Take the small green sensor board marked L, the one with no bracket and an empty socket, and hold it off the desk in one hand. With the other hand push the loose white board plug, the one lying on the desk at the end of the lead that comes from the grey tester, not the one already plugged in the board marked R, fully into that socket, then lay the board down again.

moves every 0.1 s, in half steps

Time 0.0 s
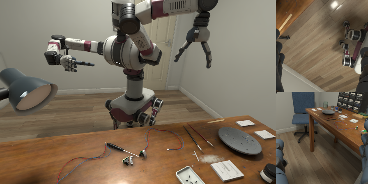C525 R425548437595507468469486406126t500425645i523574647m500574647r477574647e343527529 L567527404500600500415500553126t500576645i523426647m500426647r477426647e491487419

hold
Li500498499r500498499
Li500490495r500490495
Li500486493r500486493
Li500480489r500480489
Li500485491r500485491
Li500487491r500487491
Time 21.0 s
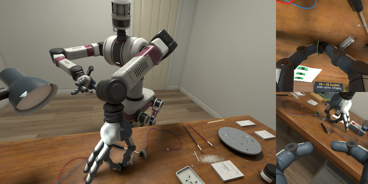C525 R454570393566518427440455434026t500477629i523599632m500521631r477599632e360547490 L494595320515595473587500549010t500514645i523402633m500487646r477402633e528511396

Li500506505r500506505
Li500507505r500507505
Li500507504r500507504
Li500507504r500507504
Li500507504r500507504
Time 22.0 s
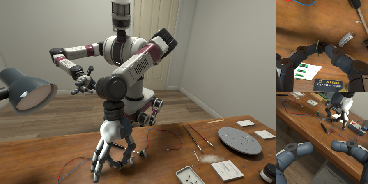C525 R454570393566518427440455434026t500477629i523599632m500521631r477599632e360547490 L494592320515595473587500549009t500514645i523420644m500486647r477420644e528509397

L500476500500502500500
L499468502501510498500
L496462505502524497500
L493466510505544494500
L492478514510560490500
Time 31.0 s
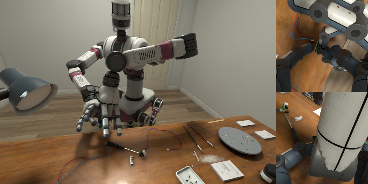C525 R472584348548516414434443452001t500489629i523578645m500507630r477578645e401561464 L472580351482595474447513584027t500524645i523400631m500479647r477400631e554511399

L505476506i500498498r500498498
L507460510i500498498r500498498
L508448513
L506448509i500497497r500497497e508490506
R494500501 L506454505503488500500e503496502
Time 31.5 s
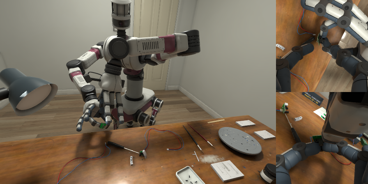C525 R472583348548516414434443452001t500489629i523578645m500507630r477578645e401561464 L474568353482595474446513583027t500523645i523399631m500479647r477399631e557508401

R486502505 L510464500510468500500
R477500507 L512476497513456500500
R470498510 L512488494513452500500
R467500510 L512498494514452501500
R464500511 L512502494514452501500
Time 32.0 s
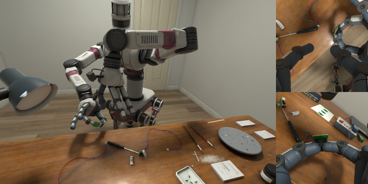C525 R466584350548516414433443452001t500489629i523578645m500507630r477578645e395561466 L477564352490597479420505559027t500523645i523400631m500479647r477400631e554506401

R467500510 L511502496513454500500
R470498510 L510502497510458500500
R477500507 L510502497508468499500
R484500505 L507500498507476500500
R488500503 L504500498504486501500
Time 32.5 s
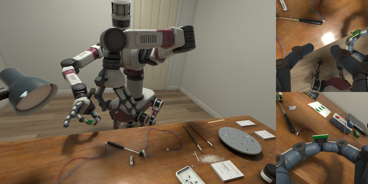C525 R459584353548516414434443452001t500489629i523578645m500507630r477578645e389561469 L480564351496599486404500529027t500523645i523400631m500479647r477400631e551505401

hold
R500500500
L500500500500500500500
hold
Lt500502501m500498500
Lt500515504m500485503
Lt500531505m500466504
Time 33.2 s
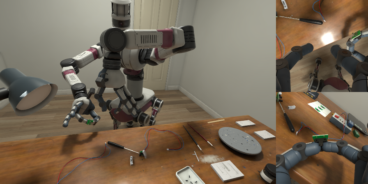C525 R458584353548516414434443452001t500489629i523578645m500507630r477578645e388561469 L480564351496599487404500527028t500524645i523400631m500478647r477400631e550505401

Lt500544501m500454500
Lt500541497m500461496
Lm500476495
Lt500516496
Lt500507497
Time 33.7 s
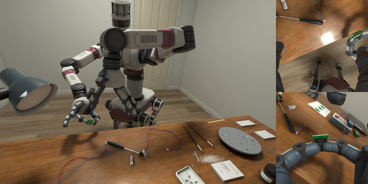C525 R458584353548516414434443452001t500489629i523578645m500507630r477578645e388561469 L480564351496599487404500527126t500572647i523400631m500427647r477400631e550505401

hold
L498504499500492500500t500493499i500498498m500508500r500498498
L498510496502480501500t500490499m500512500
L496518492504466501500t500489499
L494524491504454501500t500491499m500510499
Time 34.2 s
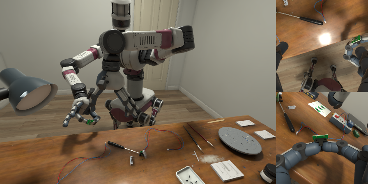C525 R458584353548516414434443452001t500489629i523578645m500507630r477578645e388561469 L480566351497599488401499513111t500565645i523400632m500437647r477400632e549505400

L494528491503446502500t500492500m500510500
L494530491505444504500t500493500m500511500
L496528489505444504500t500494500m500511500
L493528490506446502500t500493500m500511499
L494528491506446502500t500493500m500511494
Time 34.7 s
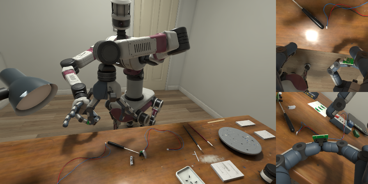C525 R458584353548516414434443452001t500489629i523578645m500507630r477578645e388561469 L478574348501600492407498463086t500556645i523400632m500452647r477400632e543507398

L496528489505446504500t500492500m500512489
L496528489503446502500t500492499m500513485
L496528489504446501500t500491497m500511489
L493530490506444502500t500491494m500510494
L496532489505444504500t500491491m500510498
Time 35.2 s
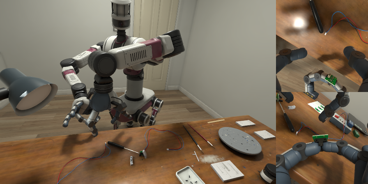C525 R458584353548516414434443452001t500489629i523578645m500507630r477578645e388561469 L477582345501600497437499423056t500544643i523400632m500471631r477400632e537510396

L496538492503452502500t500490487m500513499
L496550495503464502500t500489489m500505500
L496552495502478501500t500491492m500505500
L500544497t500493497m500503500
L500524500t500494499
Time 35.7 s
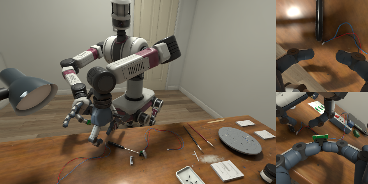C525 R458584353548516414434443452001t500489629i523578645m500507630r477578645e388561469 L476593344500600500461500408030t500530629i523400632m500481631r477400632e534516395

L502510501t500494501
Lt500493500
hold
Lt500495500
Rt500506497m500488492 Lt500496500
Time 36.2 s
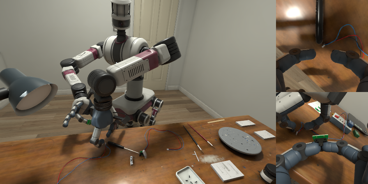C525 R458584353548516414434443452001t500489629i523578645m500507630r477578645e388561469 L476595344500600500461500408022t500522629i523400632m500483631r477400632e534516395

L500502500500498500500t500501500m500501500
L498508499t500497498i500498499m500508497r500498499
L498512499500496500500t500498500i500497497m500501500r500497497
L500512500500496500500t500494498i500499499m500507497r500499499
L500512500500496500500t500498500i500498498m500496501r500498498
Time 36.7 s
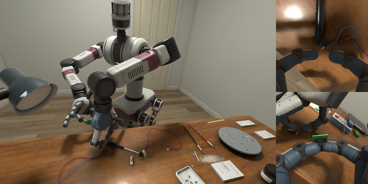C525 R458584353548516414434443452001t500489629i523578645m500507630r477578645e388561469 L476597344500600500463500407014t500519629i523399630m500487629r477399630e534517394

L500512500500496500500
L500512500t500501501m500495502
L500510500
L500510500
L500512500
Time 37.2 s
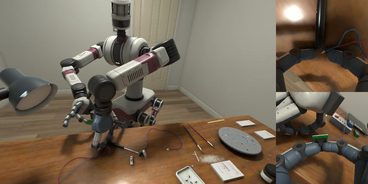C525 R458584353548516414434443452001t500489629i523578645m500507630r477578645e388561469 L476600344500600500465500406017t500518629i523398629m500484631r477398629e533519394

L500512500
L500508500
L500500500
hold
hold
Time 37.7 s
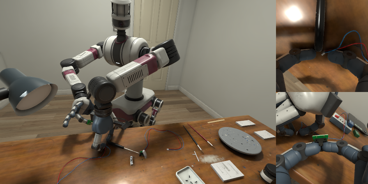C525 R458584353548516414433443452001t500489629i523578645m500507630r477578645e388561469 L476601344500600500465500406017t500518629i523398629m500484630r477398629e533519394

hold
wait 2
Lt500494500m500505500
hold
Lm500505500
Lt500496500m500505500
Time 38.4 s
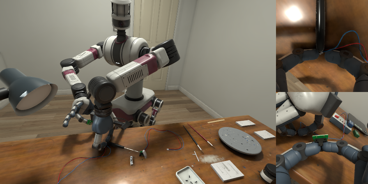C525 R458584353548516414434443452001t500489629i523578645m500507630r477578645e388561469 L476601344500600500465500406007t500513629i523398629m500488631r477398629e533519394

Lt500497500m500505500
Lt500497500m500505500
Lt500496500m500505500
Lt500496500m500501500
Lt500499499m500503499
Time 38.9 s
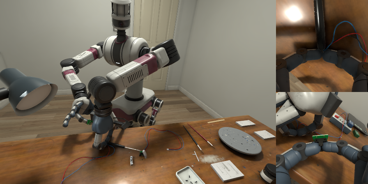C525 R458584353548516414434443452001t500489629i523578645m500507630r477578645e388561469 L476601344500600500465500406000t500510629i523398629m500492631r477398629e533519394

Lt500498498i500505504m500505497r500505504
Li500506505r500506505
L500498500t500497498i500506505m500506497r500506505
L499496502500502500500i500506505r500506505
L495498504499508502500i500506505r500506505
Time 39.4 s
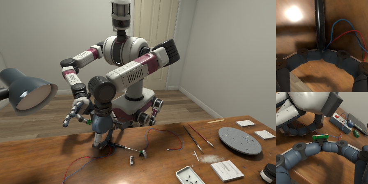C525 R458584353548516414434443452001t500489629i523578645m500507630r477578645e388561469 L476600344501600500465500406000t500510629i523403633m500494630r477404634e533519394

L491498506499516502500i500506505m500504498r500507505
L491500508500524500500i500507505r500507504
L490500510500530500500
L490502510500532500500i500504503r500504503
L490502510500530500500i500505504r500506503
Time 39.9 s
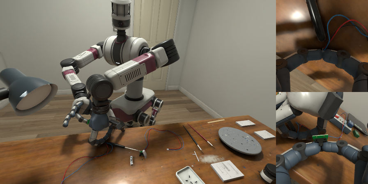C525 R458583353548516414434443452001t500489629i523578645m500507630r477578645e388561469 L473600347501600500443501418000t500510629i523406636m500494630r477413641e533519394

L490502510499530502500
L490502510499530502500i500503502r500501500
L493502510499528502500r500501500
L494504508499524502500
L498506503500516503500
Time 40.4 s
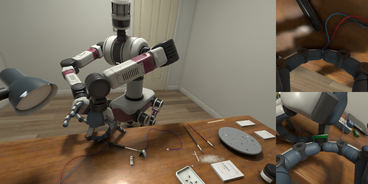C525 R458583353548516414434443452001t500489629i523578645m500507630r477578645e388561469 L471600349501600500425501434000t500510629i523407637m500494630r477418643e532519394

L497506500500510503500t500498499i500498499m500503499
Lt500499500i500500501m500501500r500499500
Lt500501500i500501500m500499500
Lt500503500i500501501m500498500
Lt500504499i500498498m500496499
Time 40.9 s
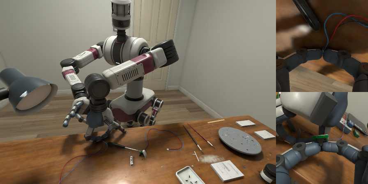C525 R458584353548516414434443452001t500489629i523578645m500507630r477578645e388561469 L471600349500600501423501436001t500511629i523404635m500492631r477416642e532519394

Lt500506500i500496497m500493500r500498499
Li500498498m500493500r500494497
Lr500490494
Li500492492r500483487
Li500494494r500489492
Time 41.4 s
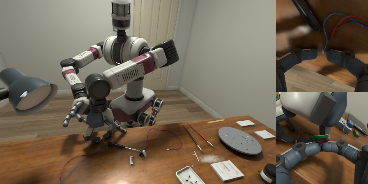C525 R458583353548516414434443452001t500489629i523578645m500507630r477578645e388561469 L471600349500600501423500436013t500516629i523402633m500485631r477403634e532519394

Li500493494r500491493
Li500498498
hold
Li500498498
Lr500499499
L500500500500502500500
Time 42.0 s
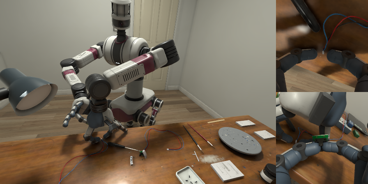C525 R458583353548516414434443452001t500489629i523578645m500507630r477578645e388561469 L471600349500600500423500436014t500517629i523399630m500485631r477398630e533519394

L501500498500508500500
L504500495500516500500
L505502494500522500500
L506500492500524500500
L506500492500524500500r500498498
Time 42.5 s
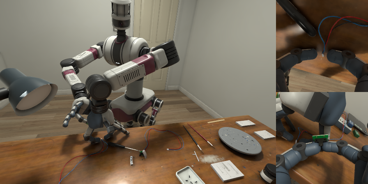C525 R458584353548516414434443452001t500489629i523578645m500507630r477578645e388561469 L472600348500600500415500448014t500517629i523397629m500485631r477399631e533520394

L505500494500520500500
L502502497500514500500
L501502498498508499500
L501502498
hold
